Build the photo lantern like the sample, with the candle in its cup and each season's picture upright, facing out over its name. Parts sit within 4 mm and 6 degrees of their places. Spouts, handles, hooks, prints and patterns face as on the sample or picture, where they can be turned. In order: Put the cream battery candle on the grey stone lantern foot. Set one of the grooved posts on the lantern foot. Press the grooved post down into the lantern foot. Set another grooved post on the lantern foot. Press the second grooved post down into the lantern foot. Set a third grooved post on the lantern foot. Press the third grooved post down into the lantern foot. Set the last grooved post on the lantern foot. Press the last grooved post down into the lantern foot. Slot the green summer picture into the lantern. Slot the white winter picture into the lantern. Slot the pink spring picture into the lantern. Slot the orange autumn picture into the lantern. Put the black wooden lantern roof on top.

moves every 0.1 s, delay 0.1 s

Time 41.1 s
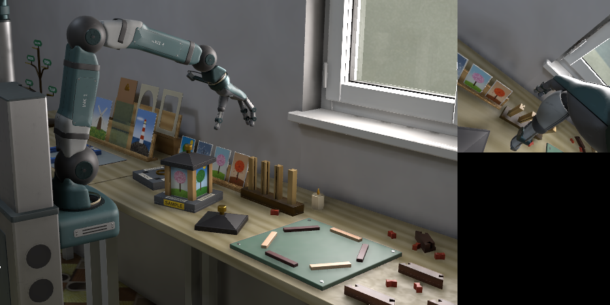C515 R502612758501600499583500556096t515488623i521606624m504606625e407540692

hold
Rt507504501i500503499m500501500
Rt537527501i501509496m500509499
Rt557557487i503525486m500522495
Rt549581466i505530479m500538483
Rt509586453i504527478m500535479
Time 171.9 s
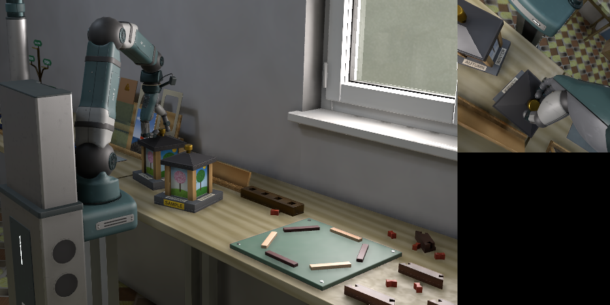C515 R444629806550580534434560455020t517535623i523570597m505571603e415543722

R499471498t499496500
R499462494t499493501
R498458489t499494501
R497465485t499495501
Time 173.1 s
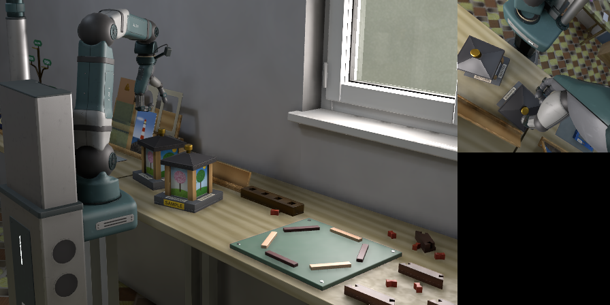C515 R441606797550580534434560455030t515525624i523570597m505571603e411539709

hold
hold
hold
hold
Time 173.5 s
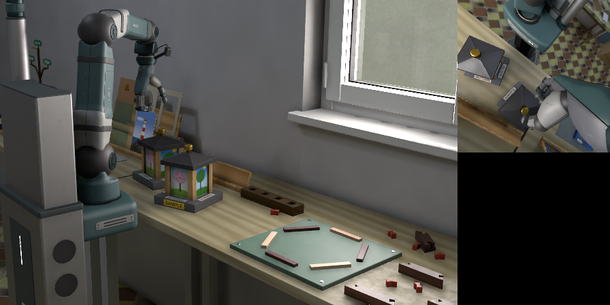C515 R441606797550580534434560455030t515525624i523570597m505571603e411539709

done
